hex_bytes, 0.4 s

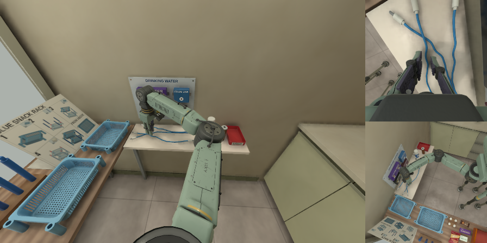R -194 509 565, -7 100 4, 44 -1 90, 20. Base. Head -16 38. Camera 563, 0 62 79, 100 0 0

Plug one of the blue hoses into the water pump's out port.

7F780583E8097F07F9D55800800800800800
